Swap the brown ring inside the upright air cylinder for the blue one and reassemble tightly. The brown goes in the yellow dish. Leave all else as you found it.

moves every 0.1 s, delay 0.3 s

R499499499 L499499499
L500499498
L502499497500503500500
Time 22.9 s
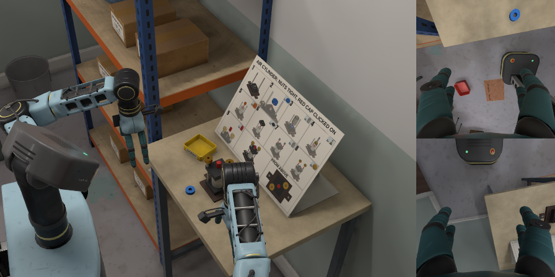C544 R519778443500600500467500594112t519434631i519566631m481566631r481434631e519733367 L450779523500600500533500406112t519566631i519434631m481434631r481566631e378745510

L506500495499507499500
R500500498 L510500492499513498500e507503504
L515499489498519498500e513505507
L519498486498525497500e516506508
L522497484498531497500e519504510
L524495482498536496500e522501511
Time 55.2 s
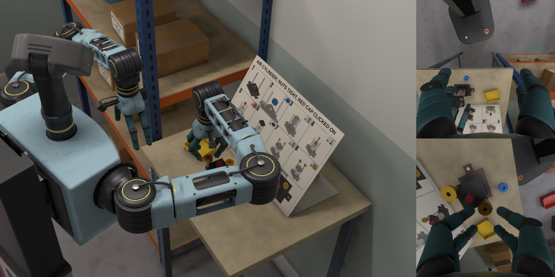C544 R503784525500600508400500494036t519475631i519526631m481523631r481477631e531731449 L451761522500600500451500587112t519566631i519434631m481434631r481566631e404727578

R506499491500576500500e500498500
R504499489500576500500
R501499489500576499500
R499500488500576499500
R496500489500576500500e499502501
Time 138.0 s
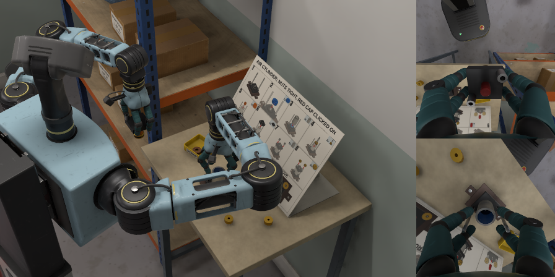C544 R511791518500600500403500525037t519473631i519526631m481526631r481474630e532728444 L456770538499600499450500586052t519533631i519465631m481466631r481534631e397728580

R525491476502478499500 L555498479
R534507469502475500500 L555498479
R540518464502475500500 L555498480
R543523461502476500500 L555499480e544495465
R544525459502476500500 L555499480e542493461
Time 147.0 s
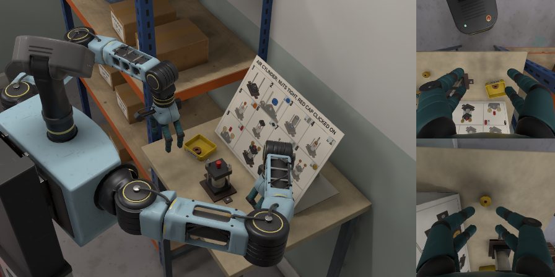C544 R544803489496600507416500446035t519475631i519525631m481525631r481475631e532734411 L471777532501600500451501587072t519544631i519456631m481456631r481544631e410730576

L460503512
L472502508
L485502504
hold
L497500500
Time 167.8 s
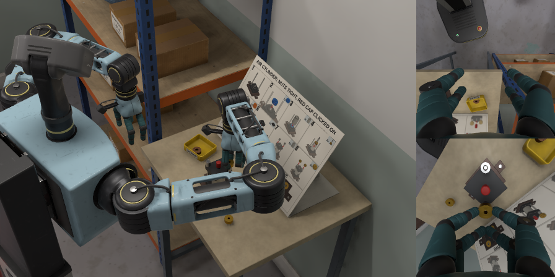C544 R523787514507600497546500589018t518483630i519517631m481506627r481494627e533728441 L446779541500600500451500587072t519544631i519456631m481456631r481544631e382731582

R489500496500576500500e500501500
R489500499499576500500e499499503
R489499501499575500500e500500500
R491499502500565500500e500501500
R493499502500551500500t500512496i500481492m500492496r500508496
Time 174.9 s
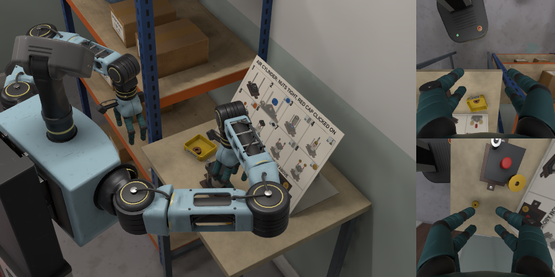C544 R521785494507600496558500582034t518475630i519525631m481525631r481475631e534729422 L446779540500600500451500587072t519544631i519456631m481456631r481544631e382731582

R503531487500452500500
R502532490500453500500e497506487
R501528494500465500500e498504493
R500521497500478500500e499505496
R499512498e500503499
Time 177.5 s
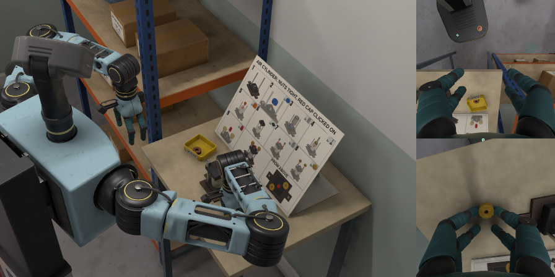C544 R523814488508600503468500595020t519483631i519520632m481517631r481483631e532738414 L446779541500600500451500587072t519544631i519456631m481456631r481544631e382731582

R499491500i500473488m500489495
R499479500500492500500r500510495
R499465499500477500500
R499450500500461500500
R498439502500448500500e498479490 Le500500501
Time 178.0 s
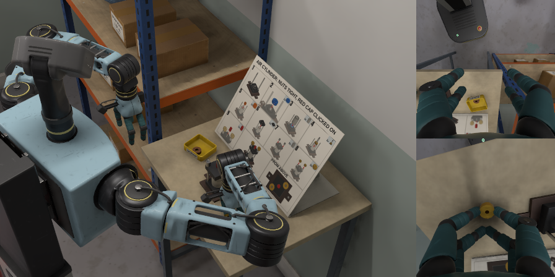C544 R523811488508600503466500594018t519485630i519519631m481506626r481495626e532737413 L446779541500600500451500587072t519544631i519456631m481456631r481544631e382731582

R494434507500440500500e499478497
R488435515500436500500e502478509
R482443524500433500500e505482523
R476451533499431500500e507483537
R470460542500431500500e506484551
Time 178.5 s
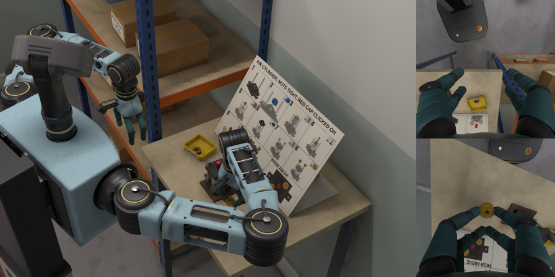C544 R521788490504600508413500549018t519485630i519519631m481506627r481494627e531730410 L446779540500600500451500587072t519544631i519456631m481456631r481544631e382732582

R464469548500433500500e504487560
R463477549501436500500e500490562
R466486543501438500500e497494556
R472496536501443500500e495499547
R477506528501449500500e494504539
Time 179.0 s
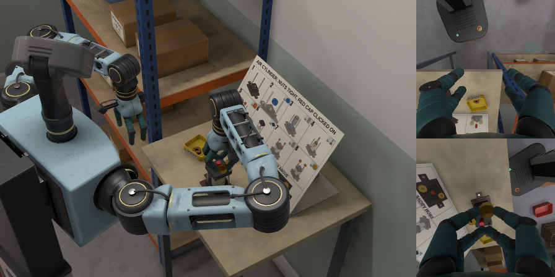C544 R509771507496600507411500455018t519485630i519519631m481506627r481494627e533723430 L446779541500600500451500587072t519544631i519456631m481456631r481544631e382732582

R483518522501454500500e495509530
R487530517501454500500
R491535511501460500500
R495532506501472500500
R498522501501485500500
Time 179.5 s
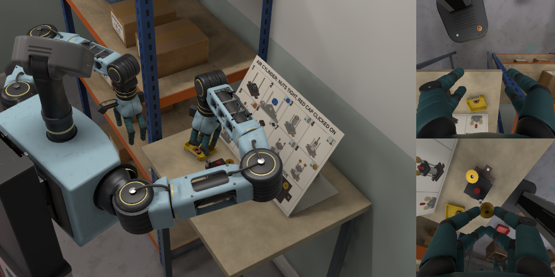C544 R500775520492600502466499406018t519485630i519519631m481506627r481494627e531725447 L446779541500600500451500587072t519544631i519456631m481456631r481544631e382732582

hold
hold
hold
hold
hold
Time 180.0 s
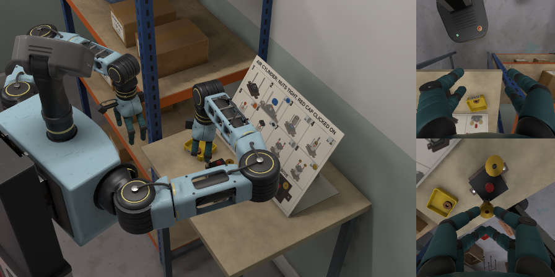C544 R498783521491600501491500400018t519485630i519519631m481506627r481494627e531729449 L446779541500600500451500587072t519544631i519456631m481456631r481544631e382732582

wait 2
R500500499
R500501499
R500503499t499516494i500472487
R500505499
R500506499
R500507499
R499506499t501514495i500476489m500493496r500508496
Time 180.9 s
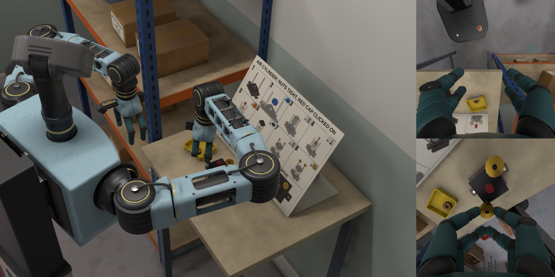C544 R499784521492600501491500400018t518485631i519519631m481506627r481494627e531730449 L446779541500600500451500587072t519544631i519456631m481456631r481544631e382732582

Rt501513495i500477490m500494497r500506497
R499499499t500512496i500479491m500495498r500505498
Rm500495498
hold
hold
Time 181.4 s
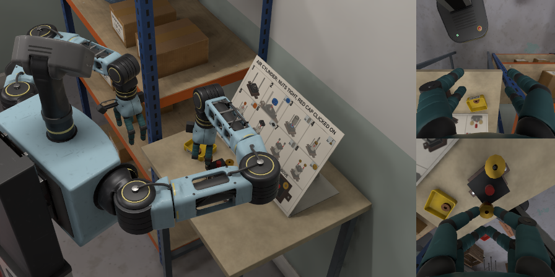C544 R499786521492600501491500400018t519485631i519519631m481506627r481494627e531731449 L446779541500600500451500587072t519544631i519456631m481456631r481544631e382732582

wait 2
R500500502500513500500t500512496i500480492m500496498r500504498
R501501504500528500500t500511496i500482493m500498499r500503499
R503501506500548500500t500510497i500483494m500499500r500501500
R505501507500562500500t500509497i499484494e500499500
R507501507500571500500m500499500r500501500e500498500
R509501506500575500500t501508497i499486495m500501500r500499500e500497500
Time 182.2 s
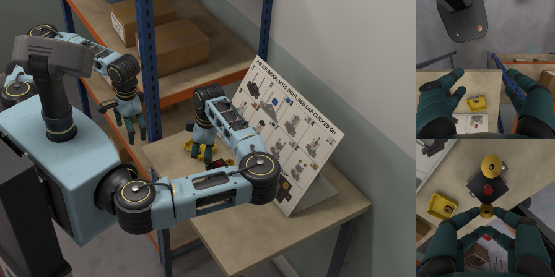C544 R499786522492600502473500404019t518485631i519519631m481507627r481494627e531731449 L446779541500600500451500587072t519544631i519456631m481456631r481544631e382732582

R511501503500576500500i499487495e500496499
R511501501500577500500t500507498i499487496m500502501r500498501
R512501498500577500500t500508498i499485495m500499500r500501500
R511501496500576500500t500512496i499479492m500494497r500507497
R510501493500576500500t500513495i499479491m500493496e500498500
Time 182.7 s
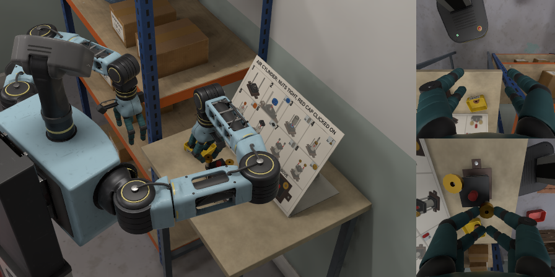C544 R502786525497600507407500463019t519484631i519519631m481508628r481492628e531730449 L446779541500600500451500587072t519544631i519456631m481456631r481544631e382732582

R509501491500576499500t500511496i499481493m500496498r500504498e500497500
R506501489500576499500t500509497i499484495m500499500r500501500e500497500
R504501488500576499500i499485495m500500501r500500499e500499500
R502501487500576500500i499485495e500500500
R499501487500577500500t500508497i499486495m500501500r500499500e500499500
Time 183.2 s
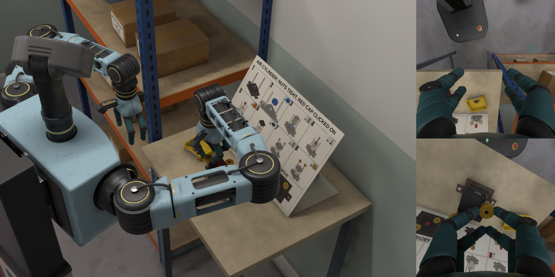C544 R507786523506600505433500574018t518485631i519519631m481507627r481494627e531728448 L446779541500600500451500587072t519544631i519456631m481456631r481544631e382732582

R496501487500577500500t500507498i499486496e500500500
R494501488500577500500t500508497i499486495e500500500
R492501490500576500500t501510497i499483494m500497499r500502499e499501503
R490501491499576500500t501511496i499481493m500496498r500504498e500502501
R489501494499576500500i498480492m500494498r500505498e499501503
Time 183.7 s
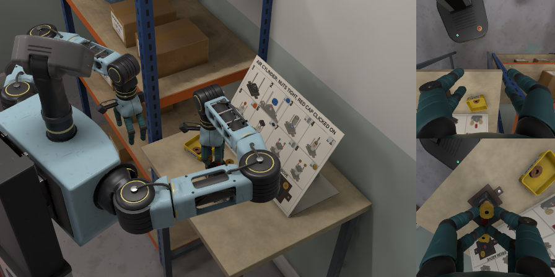C544 R507786518507600497536500593019t518485631i519520631m481508628r481492627e531728448 L446779541500600500451500587072t519544631i519456631m481456631r481544631e382732582

R488501496499576500500i498481492m500496498
R487501499500576500500i498481493m500497499r500503499
R488501502500574500500t500510497i498482494m500498499r500502499
R490501503500565500500i498483494m500499499
R493500503499550501500t500507498i499487496r500501500e499499503
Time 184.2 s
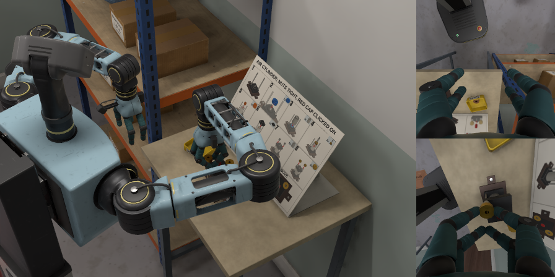C544 R503786515501600492600500510019t519485631i519519631m481506627r481494627e531728449 L446779541500600500451500587072t519544631i519456631m481456631r481544631e382732582

R498499500499520501500t500502499i500496499m500499500
R503497497500489500500t500499500i500501500m500501500r500499500
R507495495500459500500t500497500i500503500m500503500r500497500
R509494496500439500500t500496500i500505500m500505500r500495500
R510495497500429500500t500491499i500509500m500513502r500487502e500498500
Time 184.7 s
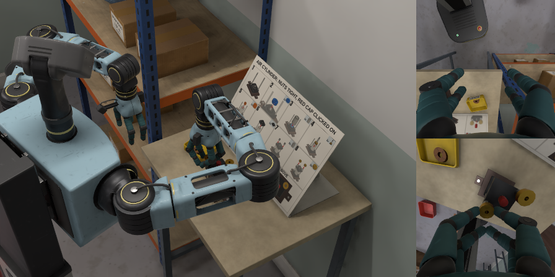C544 R500786517495600493582500443020t519484632i519520631m481507627r481493627e531728449 L446779541500600500451500587072t519544631i519456631m481456631r481544631e382732582

R511497500500425500500t500491499i500505500m500514503r500486503e500497500
R510498502500424500500t500495499i500501500m500512503r500488503e500497500
R510499504500424500500t500499500r500492502e500499500
R508499506500424500500t500502500m500504501e500500500
R506500508500424499500e500499500
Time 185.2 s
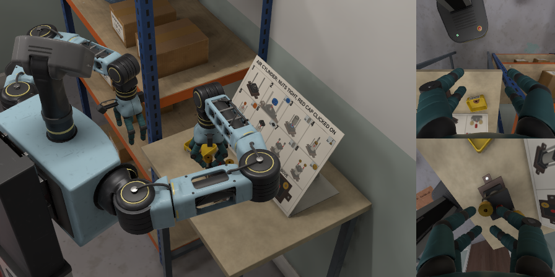C544 R505785516502600492596500528038t519473631i519527631m481519629r481481629e531728449 L446779541500600500451500587072t519544631i519456631m481456631r481544631e382732582

R503499509500424500500r500498500
R501499510500424500500
R499499510500424500500m500501500
R497500510501424500500e500501500
R495500509501424500500
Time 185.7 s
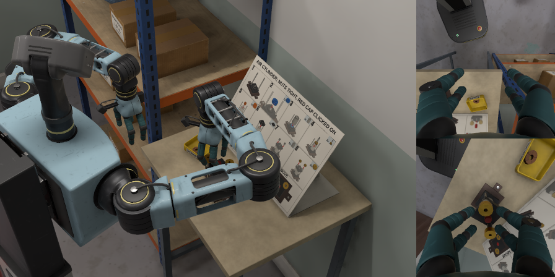C544 R508785519508600498518500598035t519475631i519526631m481525631r481475631e531728449 L446779541500600500451500587072t519544631i519456631m481456631r481544631e382732582

R492500508500424500500
R490499506500424500500
R489500504500424500500e500504501
R489500501501424500500e500502500
R489499499501424500500e500501500
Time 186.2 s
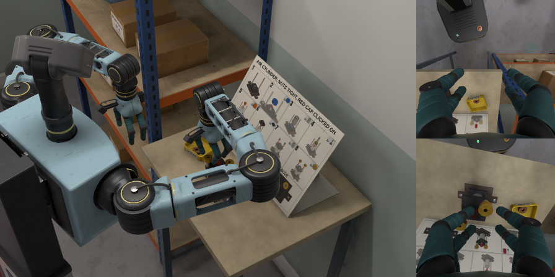C544 R506784524505600506421500561035t519475631i519526631m481525631r481474631e531729449 L446779541500600500451500587072t519544631i519456631m481456631r481544631e382732582

R489499496501424500500e500503500
R489500495500424500500e500502500
R491502492500424500500
R493504491500426500500
R495503491500435500500
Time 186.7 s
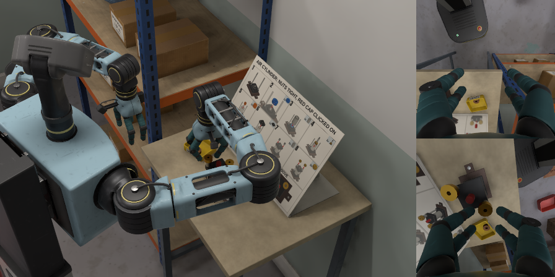C544 R501784524496600507410500457035t519475631i519526631m481525631r481474631e531730449 L446779541500600500451500587072t519544631i519456631m481456631r481544631e382732582

R496503492500447500500t500506500i500494499m500495500r500505500
R498502494500467500500t500510500m500490500r500511500
R499502497t500505500i500495500m500490500
R499501498500495500500t500502500i500495500m500495500r500504500
Rt500499500i500496500m500497500r500503500
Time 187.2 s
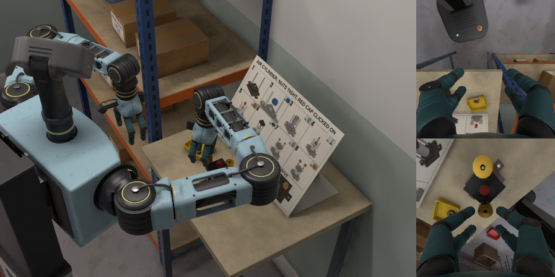C544 R499786521492600501483500402030t519477631i519523631m481524631r481476631e531732449 L446779541500600500451500587072t519544631i519456631m481456631r481544631e382732582

Rt500503499i500497499m500497499r500503499
R500500499t500510497i500489496m500488496r500512496
Rt500516494i500480492m500480491r500520491
Rt500517493i500478490m500480490r500520490
R500500500501507500500t500517494i500477490m500485493r500515493
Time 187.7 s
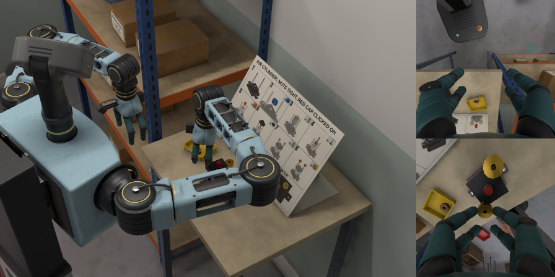C544 R499786520492600500491500400023t519480631i519519631m481515630r481485630e531732449 L446779541500600500451500587072t519544631i519456631m481456631r481544631e382732582

R500499502501520500500t500516494e500497500
R501499504500538500500i500477490
R503499506500556500500m500487493
R505500507500568500500e500498500
R507500506500573500500e500497500
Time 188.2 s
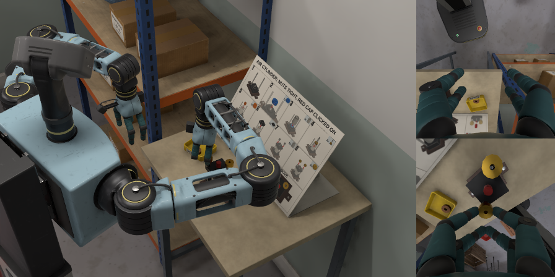C544 R499786521492600502479500402019t519483630i519518630m481505627r481494627e531732449 L446779541500600500451500587072t519544631i519456631m481456631r481544631e382732582

R509499504500575500500e500496500
R510499503500576500500e500496500
R510499500500576500500e500498500
R510499498500576500500e500498500
R510500495500576500500e500498500
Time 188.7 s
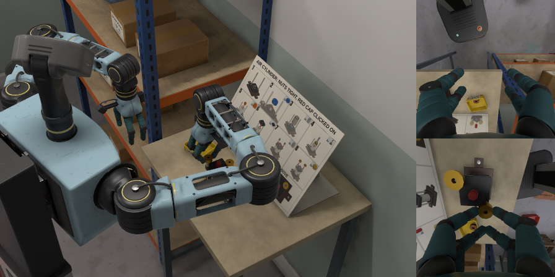C544 R502787524497600507407500463019t519483630i519518630m481505628r481495628e531730449 L446779541500600500451500587072t519544631i519456631m481456631r481544631e382732582

R509500493500577499500e500497500
R507499491500577499500e500497500
R506499490500576499500e499499503
R503499489500576500500e499500503
R501499488500576500500e499500503
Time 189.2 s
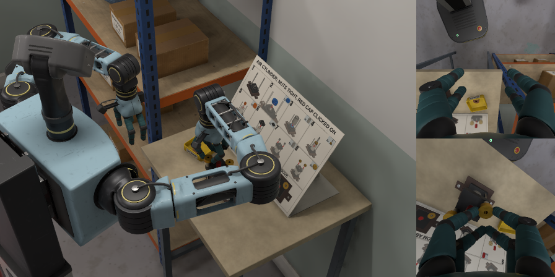C544 R507787523505600506425500567019t519483630i519518630m481505628r481495628e531729449 L446779541500600500451500587072t519544631i519456631m481456631r481544631e382732582

R499500488500576500500e500499500
R496500488500576500500
R494499489500576500500
R492499491500576500500
R491500493500576500500e500500500
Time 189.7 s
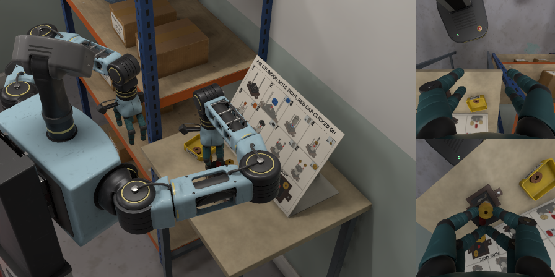C544 R508787519508600498526500597019t519483630i519518630m481505628r481495628e531729449 L446779541500600500451500587072t519544631i519456631m481456631r481544631e382732582

R489500495500576500500
R489499497500576500500
R488499500500576500500
R490500501500571500500
R491500502500560500500e500499500
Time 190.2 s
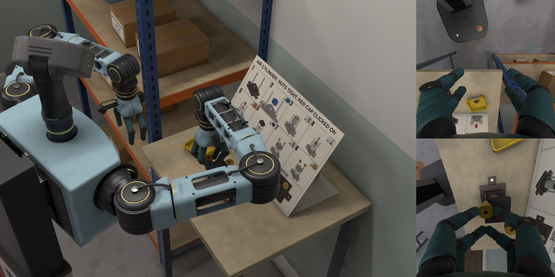C544 R504787516502600492598500521019t519483630i519518631m481505628r481495628e531730449 L446779541500600500451500587072t519544631i519456631m481456631r481544631e382732582

R495499501t500508498i500488496m500493497r500507497
R499497499500504500500t499500500i500501500m500501500r500501500
R504495497500472500500t500498500i500502500m500502500r500498500
R507493496500447500500t500496500i500504500m500504500r500496500
R509493497500433500500t500492500i500508500m500512501r500487501
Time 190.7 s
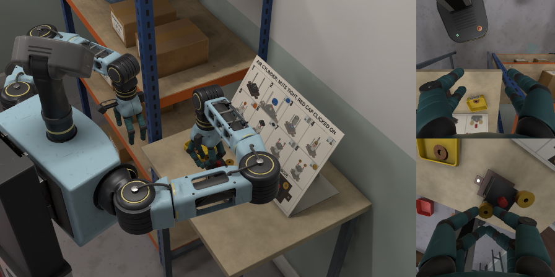C544 R501787516495600493581500441020t519482631i519518631m481506628r481494628e531730449 L446779541500600500451500587072t519544631i519456631m481456631r481544631e382732582

R510496499500427500500t500491500i500506500m500514502r500485502e500498500
R511498501500425500500t500496500i500503500m500513502r500486502e500498500
R510499503500424500500m500509502r500491502e500498500
R509499505500424500500e500499500
R507500507500424500500t500501500m500503501r500497501e500499500
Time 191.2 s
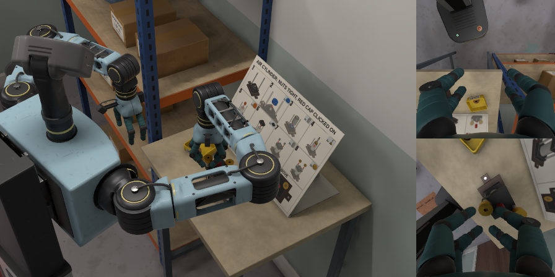C544 R504785516502600492599500517036t519473631i519526631m481518629r481482629e531729449 L446779541500600500451500587072t519544631i519456631m481456631r481544631e382732582

R505500509500424500500e500499500
R503500510500424500500m500501500e500499500
R500499510500424499500m500501500
R498499510500424499500
R495499509500424500500
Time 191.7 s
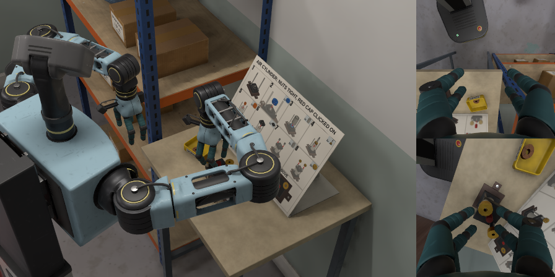C544 R508785519507600498529500596035t519474631i519526631m481524631r481475631e531729449 L446779541500600500451500587072t519544631i519456631m481456631r481544631e382732582

R493500508500424500500e500501500
R492500507500424500500
R490500505501424500500
R489499503500424500500
R488499500500424500500e500501500
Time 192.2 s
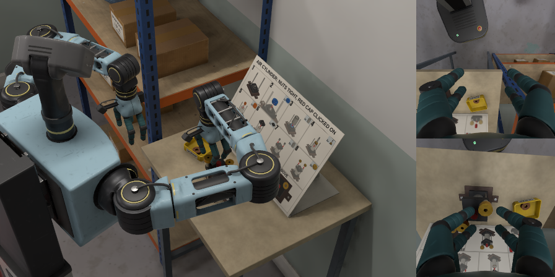C544 R506785523506600506428500569035t519474631i519526631m481525631r481475631e531729449 L446779541500600500451500587072t519544631i519456631m481456631r481544631e382732582

R488499498500424500500
R489500495500424500500
R490501493500424500500
R492503491500424500500e500504500
R494504491501430501500e500503500
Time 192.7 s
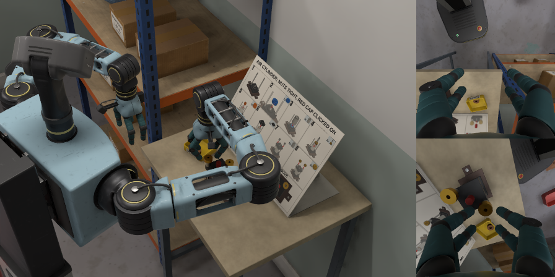C544 R502784524497600507406500467035t519474631i519526631m481525631r481475631e531730449 L446779541500600500451500587072t519544631i519456631m481456631r481544631e382732582

R496503491500440501500
R497503493500457500500t500511500i500489500m500490500r500505500
R498502496500476500500
Rt500505500i500495500m500495500r500505500
Rt500499500m500496500r500505500
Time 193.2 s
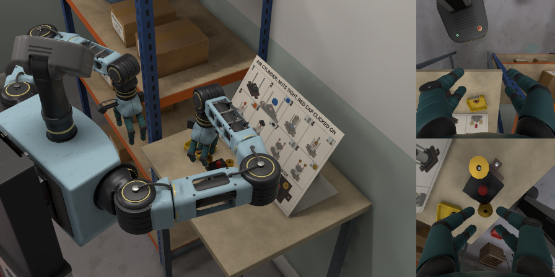C544 R499786521492600502471500404035t519474631i519526631m481525631r481475631e531732449 L446779541500600500451500587072t519544631i519456631m481456631r481544631e382732582

Rr500505500
Rt500502499i500497499r500501499
R500500499t500509497i500489496m500491496r500509496
Rt500514495i500482493m500484493r500515493
Rt500511497i500486495m500489495r500511496
